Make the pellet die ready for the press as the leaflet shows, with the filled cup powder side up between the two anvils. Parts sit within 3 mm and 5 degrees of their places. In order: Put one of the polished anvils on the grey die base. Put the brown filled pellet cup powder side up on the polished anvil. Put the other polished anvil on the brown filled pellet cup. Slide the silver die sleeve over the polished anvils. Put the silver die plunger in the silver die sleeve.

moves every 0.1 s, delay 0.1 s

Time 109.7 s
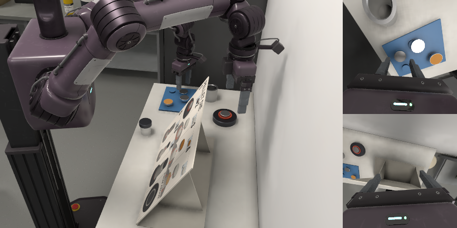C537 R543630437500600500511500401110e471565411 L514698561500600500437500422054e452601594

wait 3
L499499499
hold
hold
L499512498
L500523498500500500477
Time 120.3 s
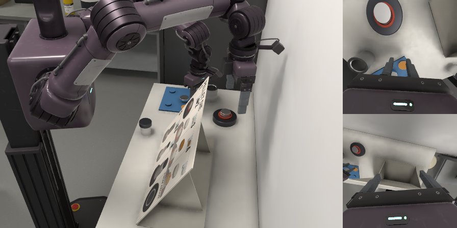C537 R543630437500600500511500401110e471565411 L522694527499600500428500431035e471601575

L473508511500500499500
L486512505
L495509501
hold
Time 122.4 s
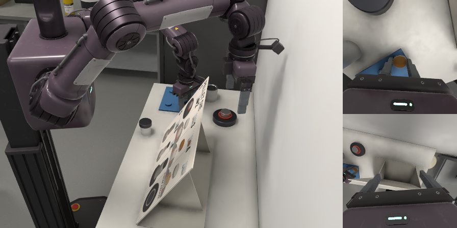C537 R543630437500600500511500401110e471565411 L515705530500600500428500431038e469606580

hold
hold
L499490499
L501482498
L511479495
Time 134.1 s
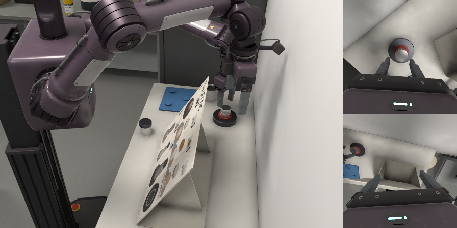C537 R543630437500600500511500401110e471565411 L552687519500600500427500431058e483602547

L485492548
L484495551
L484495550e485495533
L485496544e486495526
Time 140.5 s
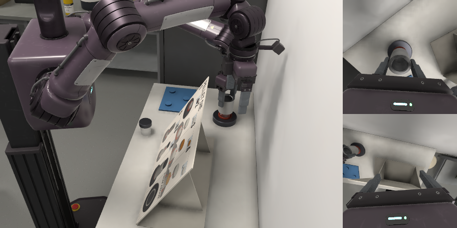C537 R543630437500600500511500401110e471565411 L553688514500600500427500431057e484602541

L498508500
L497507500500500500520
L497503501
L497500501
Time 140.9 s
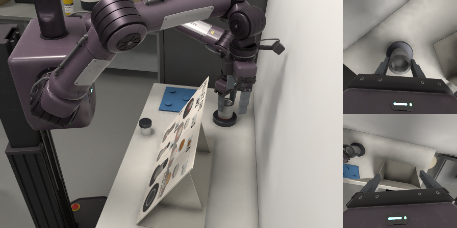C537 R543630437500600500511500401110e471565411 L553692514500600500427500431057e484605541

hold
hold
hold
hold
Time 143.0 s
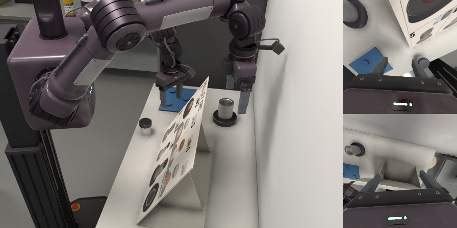C537 R543630437500600500511500401110e471565411 L495681503501600500427501431067e469587568

L455508481e507503490
L462508484e508503488
L476511490e508505490
L489513495
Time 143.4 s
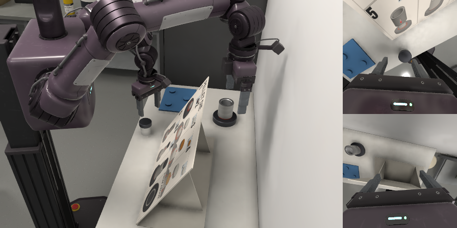C537 R543630437500600500511500401110e471565412 L478684495501600500427501431067e471587564

L496508499
hold
hold
hold
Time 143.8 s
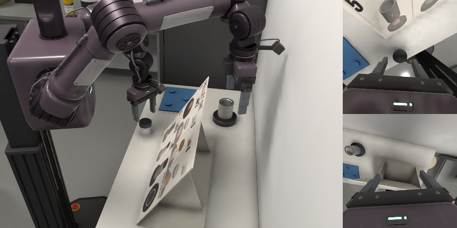C537 R543630437500600500511500401110e471565412 L475688494501600500427500431067e473589562

L499500500
hold
L499502500
L500506500
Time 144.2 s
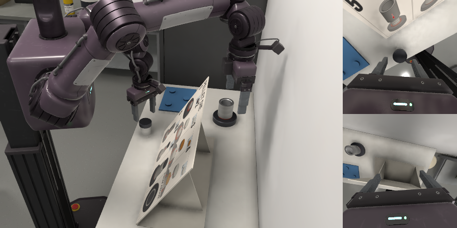C537 R543630437500600500511500401110e471565411 L475688494501600500427500431067e473589562

L500512499
L500518499
L500518500500500500468
L499514500
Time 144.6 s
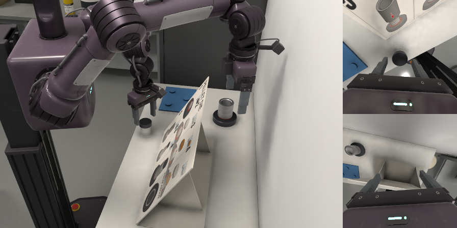C537 R543630437500600500511500401110e471565411 L476694494500600500427500431067e476593560

L498509500
hold
hold
L499499501
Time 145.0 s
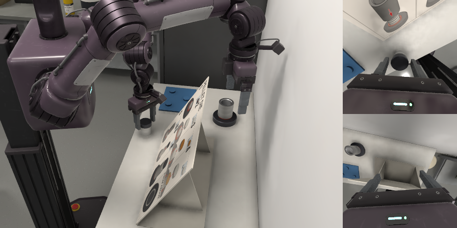C537 R543630437500600500511500401110e471565411 L476698494500600500427500431048e477595559

hold
hold
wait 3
L501499501
hold
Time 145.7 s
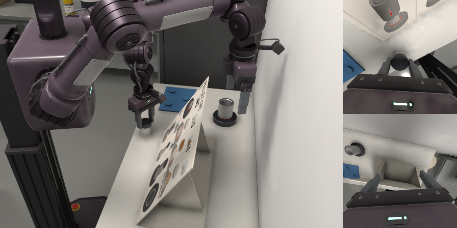C537 R543630437500600500511500401110e471565411 L476698494500600500427500431047e477595560

L500498500
hold
hold
L499490500
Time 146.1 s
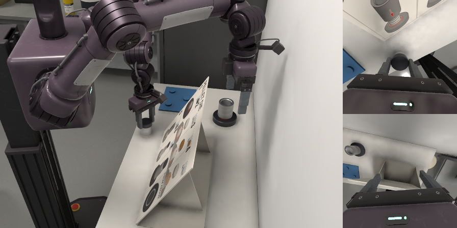C537 R543630437500600500511500401110e471565411 L476698494500600500427500431047e477595560

L500481501e493488505
L505475503e490485508
L511472507e487485512
L523470513
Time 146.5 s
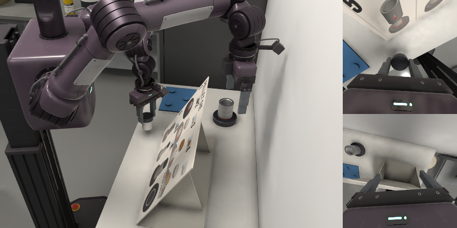C537 R543630437500600500511500401110e471565411 L479688495500600500427500431047e473589563

L533470518
L539472520
L543474520
L546478517e496492498
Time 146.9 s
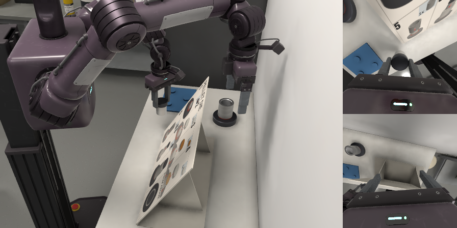C537 R543630437500600500511500401110e471565411 L493678502500600500427500431047e468586568

L548482515e501493490
L550486512e507496484
L551489510e511499479
L552492508e514502473
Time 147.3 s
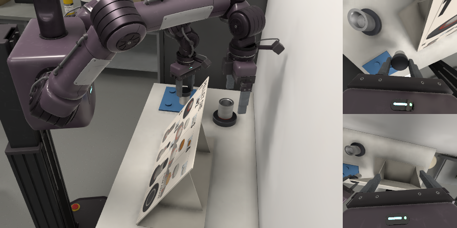C537 R543630437500600500511500401110e471565411 L515672509500600500427500431047e468584566

L552494508e516504468
L552495507e518507463
L552495507e519511457
L546497506e519516454
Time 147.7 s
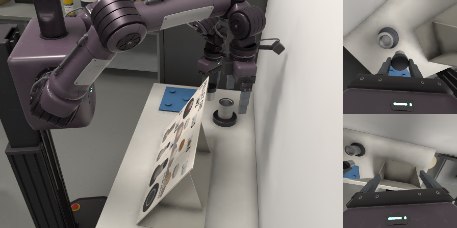C537 R543630437500600500511500401110e471565411 L539670512499600500427499431047e474585553

L538499504e516519456
L523504502e511517469
L509508501
L500505501
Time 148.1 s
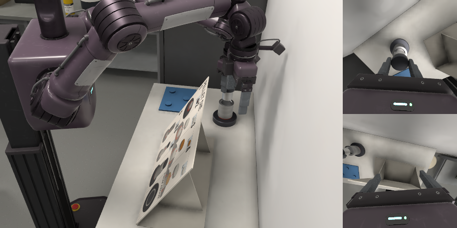C537 R543630437500600500511500401110e471565411 L554672513500600500427500431047e480592537

L497500501
hold
hold
hold
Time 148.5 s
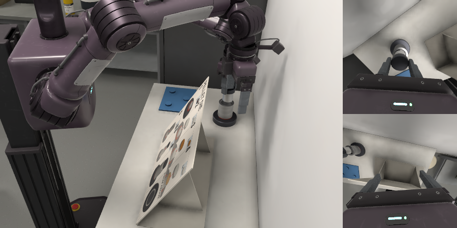C537 R543630437500600500511500401110e471565411 L554673514500600500427500431047e480593537

hold
hold
L496499500
hold
hold
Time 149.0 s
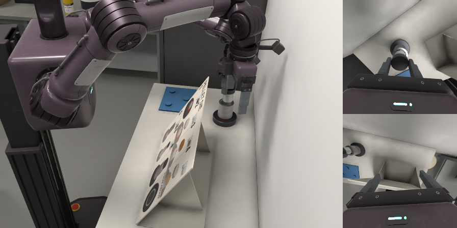C537 R543630437500600500511500401110e471565411 L554673513500600500427500431047e480593537

L497497501
hold
L497499501
L496503502
L496506503
L497507502
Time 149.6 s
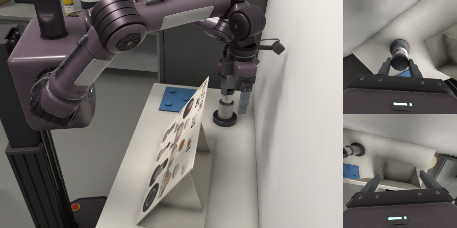C537 R543630437500600500511500401110e471565411 L554674514500600500427500431047e480593538

L497509501
L497512500
L497512501
L498509501
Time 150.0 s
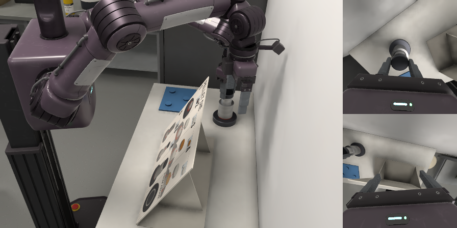C537 R543630437500600500511500401110e471565411 L553679514500600500427500431047e481595540

L498507501500500500520
hold
hold
hold
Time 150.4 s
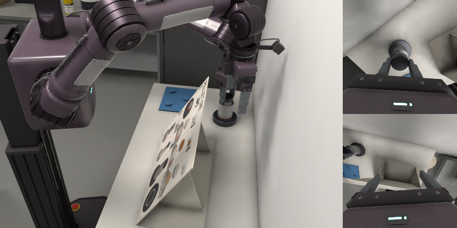C537 R543630437500600500511500401110e471565411 L554682514501600500427500431047e482597540

hold
hold
hold
hold
L497494500
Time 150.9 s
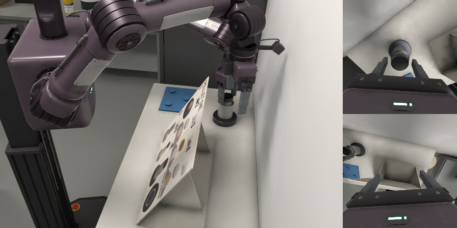C537 R543630437500600500511500401110e471565411 L554682514500600500427500431067e482597540

L497486501
L495475501
L491466501
L484463503
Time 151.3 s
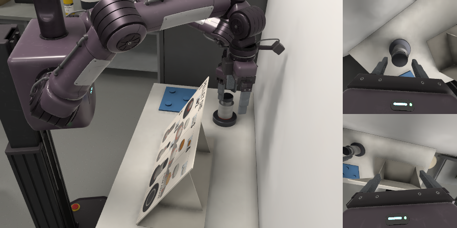C537 R543630437500600500511500401110e471565411 L552675514501600500427500431067e480592540

L480467504
L483476503e491484505
L489485502
L494493501
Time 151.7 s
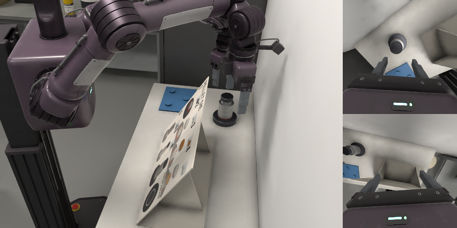C537 R543630437500600500511500401110e471565411 L546662515501600500427501431067e475584545

hold
hold
hold
hold
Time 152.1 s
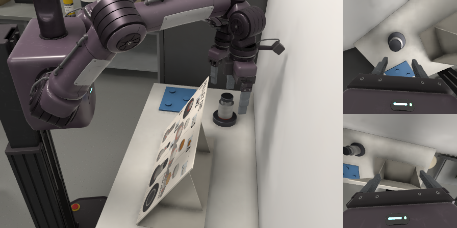C537 R543630437500600500511500401110e471565411 L545661515500600500427500431067e475583545

hold
hold
hold
hold
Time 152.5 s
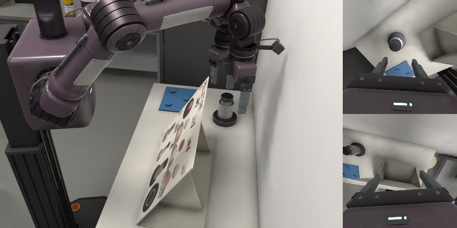C537 R543630437500600500511500401110e471565411 L545661515500600500427500431067e475583545

hold
hold
hold
hold
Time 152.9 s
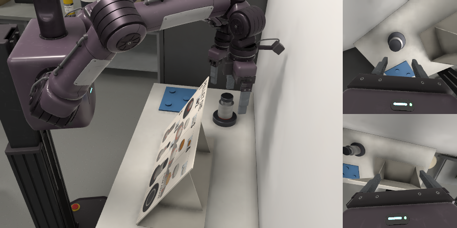C537 R543630437500600500511500401110e471565411 L545661515500600500427500431067e475583545

done
